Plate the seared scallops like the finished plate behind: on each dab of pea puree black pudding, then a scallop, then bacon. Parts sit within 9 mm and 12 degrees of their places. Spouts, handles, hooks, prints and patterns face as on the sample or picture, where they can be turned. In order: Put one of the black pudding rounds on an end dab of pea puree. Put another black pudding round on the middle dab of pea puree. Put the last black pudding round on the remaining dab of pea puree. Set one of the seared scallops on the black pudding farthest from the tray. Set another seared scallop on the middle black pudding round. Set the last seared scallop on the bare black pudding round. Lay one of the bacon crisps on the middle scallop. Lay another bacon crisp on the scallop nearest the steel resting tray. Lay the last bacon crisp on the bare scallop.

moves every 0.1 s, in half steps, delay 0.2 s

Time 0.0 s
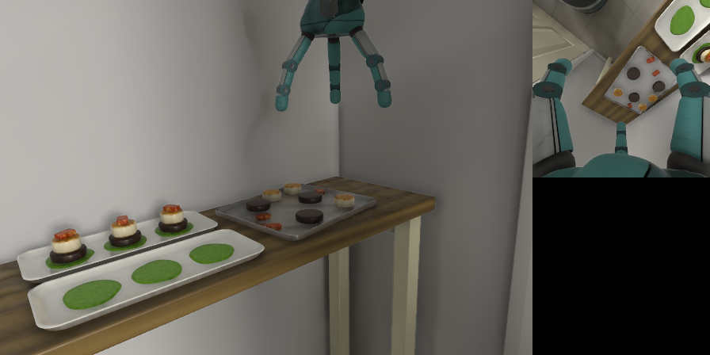C513 R526508398500600500426500568148t500416653i573542653m427542653e535430351

hold
R500502500t500506500i495497500m505497500
R500508500500498500500t500512500i490494500m510494500
R500508500t500511500i490494500m510494500
Rt500509500i491495500m509495500
Rt500506500i491495500m509495500
Rt500505500i491495500m509495500
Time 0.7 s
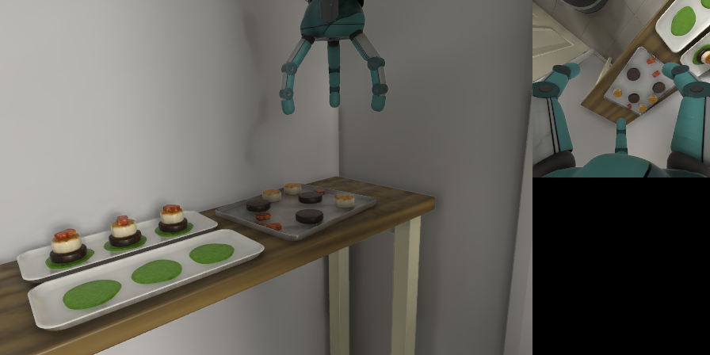C513 R526509398500600500426500567125t500429653i561535653m439535653e535432351

Rt500505500i491495500m509495500
Rt500507500i491495500m509495500
R498502500t500508500i490494500m510494500
R494506502502496502500t500508500i490494500m510494500
R490512501502490504500t500508500i490494500m510494500
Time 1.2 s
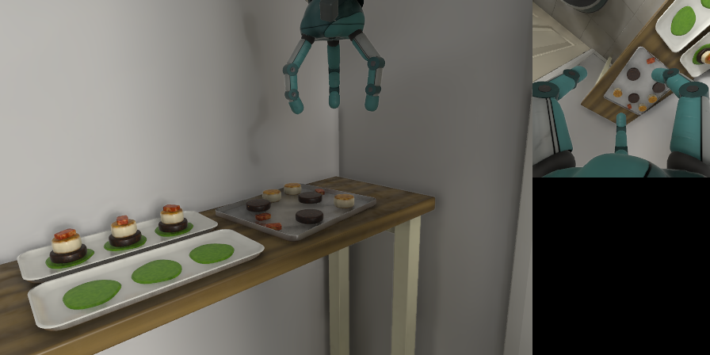C513 R526509398500600500426500567096t500439653i547527653m453527653e535432350

R484516505502486506500t500508500i491495500m509495500
R478522504501482508500t500508500i495497500m505497500
R472528504503476510500t500510500m503498500e491548489
R468532504503470510500t500501499i497498499m503498499e491552481
R466538499503466510500t500510498i485491496m515491496e492560477
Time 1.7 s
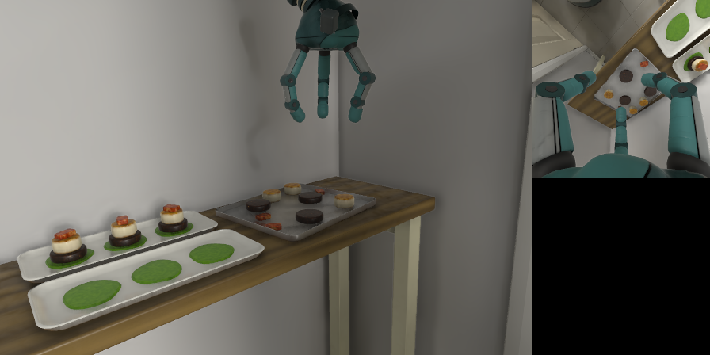C513 R521514399493600501417494555071t500453653i536521653m464521653e534438349

R464540495503462510500t500504500i499500500m500500499e492564471
R465540491505458512500t500504501m496502501e494572467
R465542485505454510500t500500501e497574460
R470542478505450508500
R474540470506448506500
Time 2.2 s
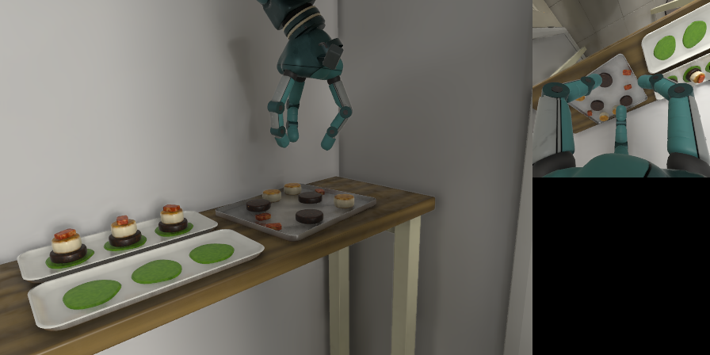C513 R511524397483599500404483521063t500459653i534520653m466520652e532456341

R481536464506448506500
R485534459506446502500
R491530453506446500500
R500524450506446498500
R508520450506448496500
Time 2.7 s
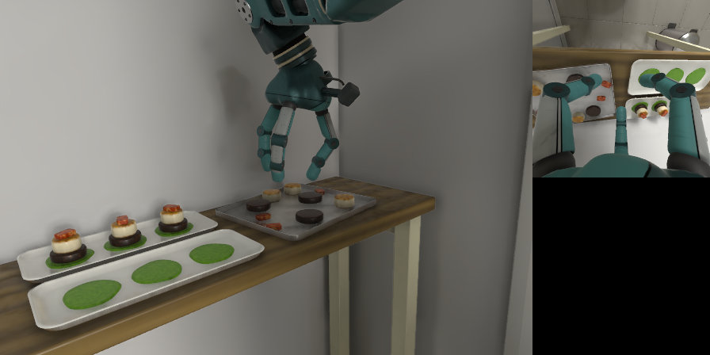C513 R506534387481598496406480472064t500459653i535520653m465520653e534476327

R514514451509452493500
R518510451509454491500
R522506453507458490500
R521502455507462490500
R523500460507466490500
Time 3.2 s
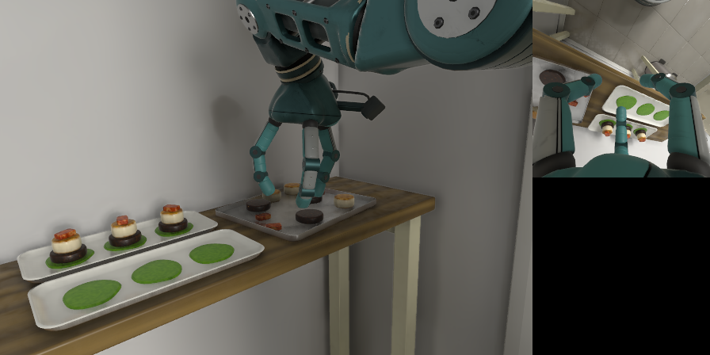C513 R510538374489599495427489433064t500459653i535520653m465520653e540491310

R523498466505472490500
R522496472505476492500
R518496477505480492500
R513496483502486494500
R509498491502492496500
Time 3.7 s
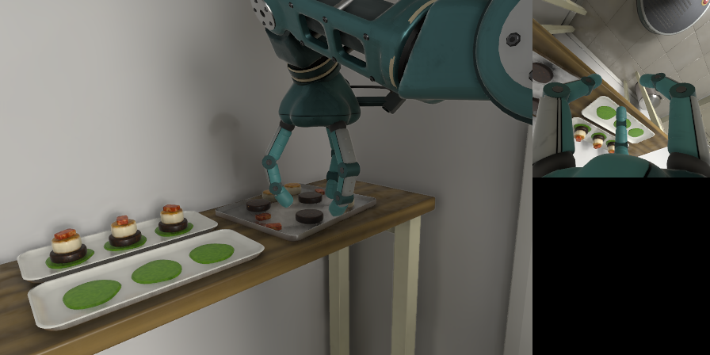C513 R517537365498600499446498416064t500459653i535520653m465520653e545498299

R504500494
hold
R500500500
hold
hold
B503500498
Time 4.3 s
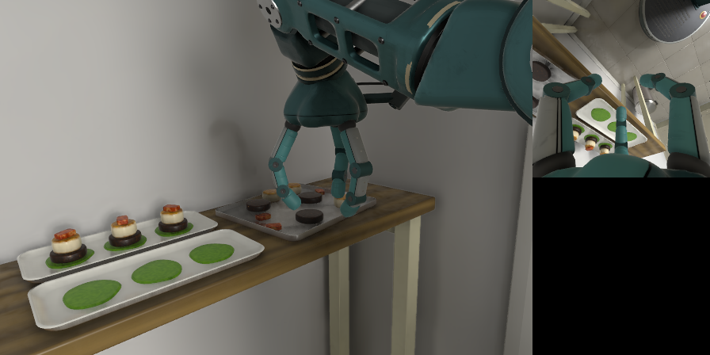C513 R518537363500600500449500414064t500459653i535520653m465520653e546499297

B510500492
B521500482
B533499472
R495504508 B544499464
B553498458
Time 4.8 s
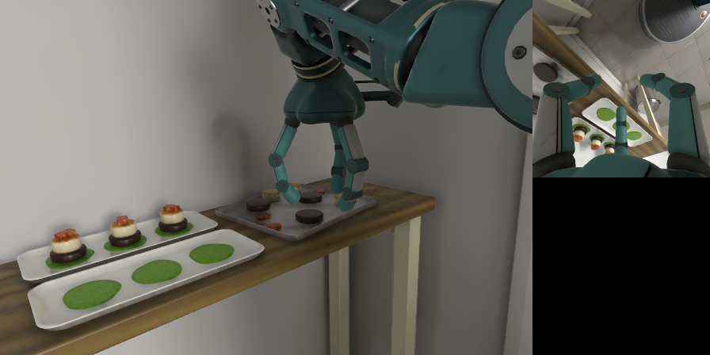C513 R518536371500600501445500417064t500459653i535520653m465520653e542499305

B559497452
B563497448
B566497448
B567497447
B565497447
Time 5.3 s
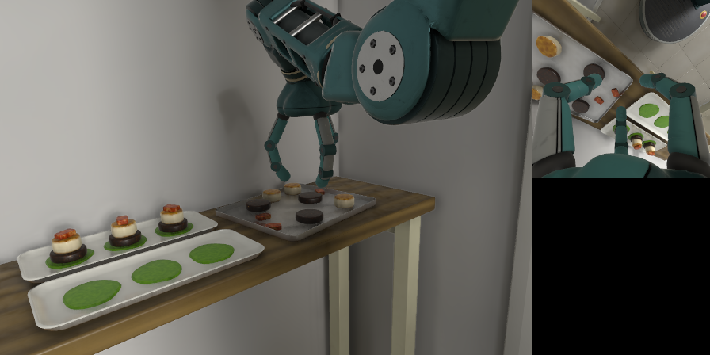C513 R517537405500600500431500428064t500459653i535520653m465520653e530499334

B561497450
R502500500 B556497454
B549498461
B540498470
B529499478
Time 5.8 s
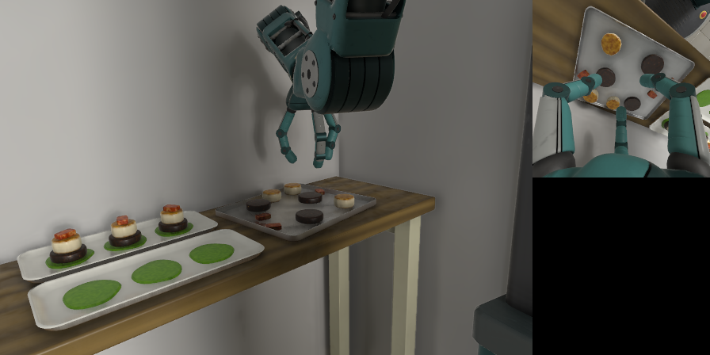C513 R523537438500600500419500441064t500459653i535520653m465520653e523499365

R500496494 B518499486
R498496494
hold
hold
hold
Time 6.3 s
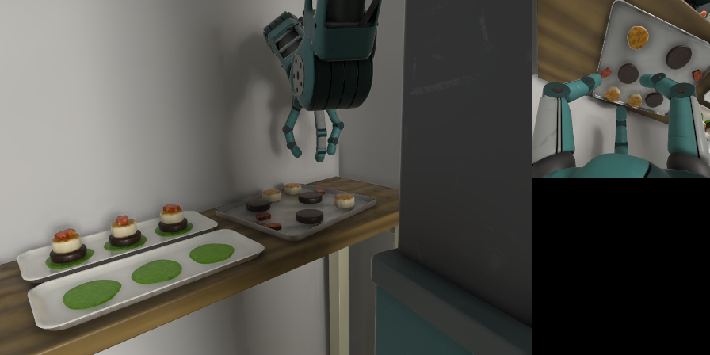C513 R525537446500600500416500445064t500459653i535520653m465520653e522499374

hold
hold
hold
hold
hold
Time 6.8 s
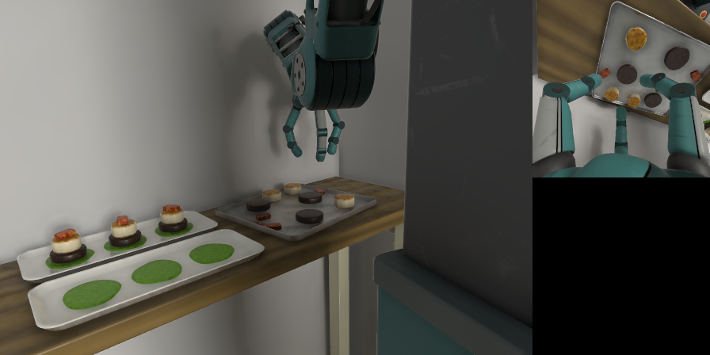C513 R525537446500600500416500445064t500459653i535520653m465520653e522499374

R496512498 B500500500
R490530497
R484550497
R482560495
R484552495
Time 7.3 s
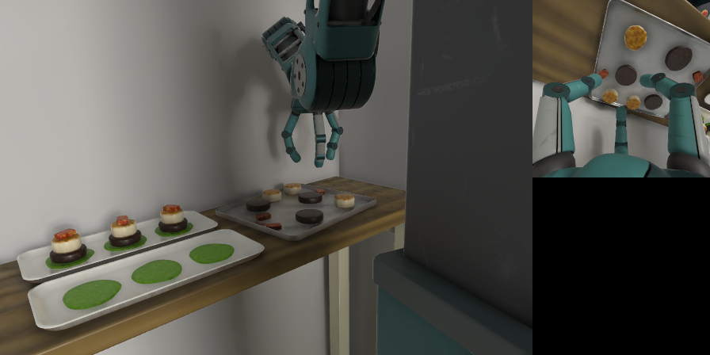C513 R524542445500600500416500445064t500459653i535520653m465520653e522499372

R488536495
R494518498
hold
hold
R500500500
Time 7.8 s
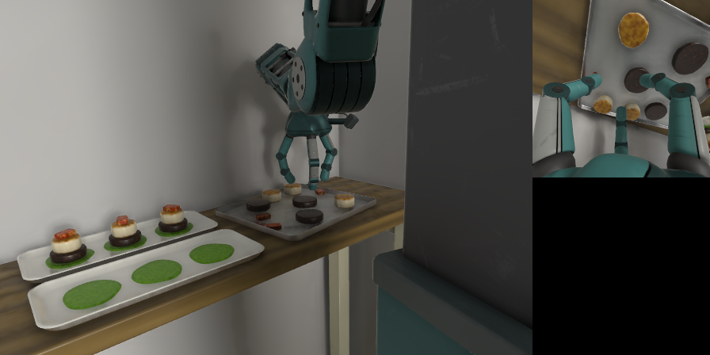C513 R521551444500600500416500445064t500459653i535520653m465520653e521500371

hold
hold
R497500490500492500500
R492500479500486500500
R484500467500476500500
R481498460500470500500
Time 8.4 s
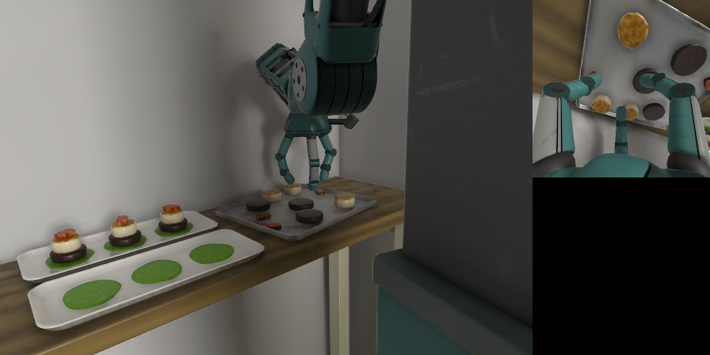C513 R520551442500600500419500441064t500459653i535520653m465520653e522501368

R483500463500472500500
R488500471500480500500
R491500485500488502500
R496500496
hold
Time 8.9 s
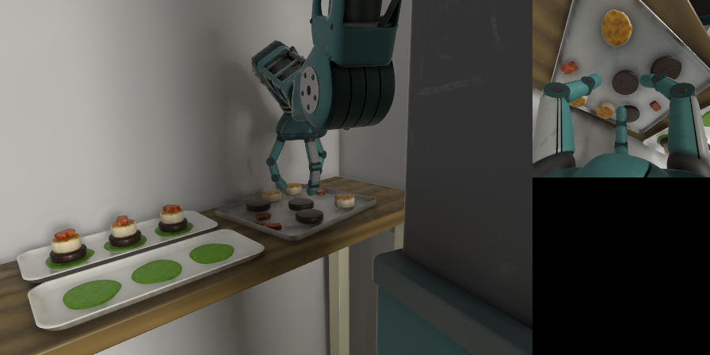C513 R516551434500600500433500425064t500459653i535520653m465520653e523503358

hold
R500500498
hold
hold
hold
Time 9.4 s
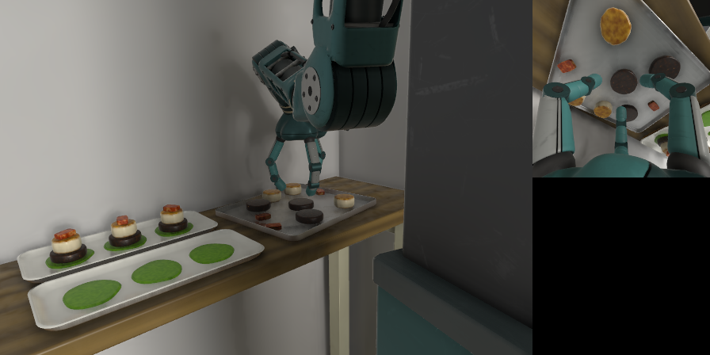C513 R516551434499600500433500425064t500459653i535520653m465520653e523503358

R496512498500490498500
R494524498500480498500
R494536496498482500500
R498542498500490500500
R500534500500494500500
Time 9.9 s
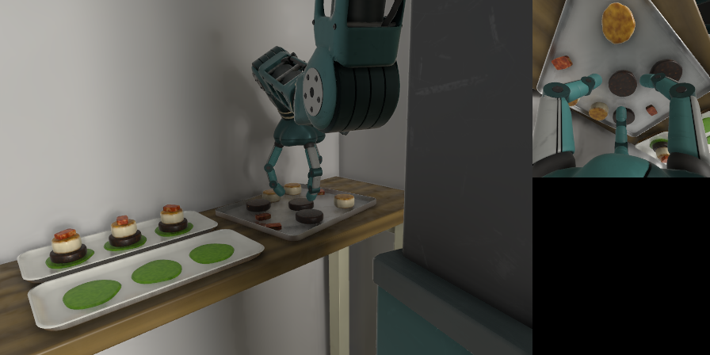C513 R515555433500600500441500419064t500459653i535520653m465520653e524504356

R500522500
R500512500
hold
hold
R500504500t500506499i496498500m504498500
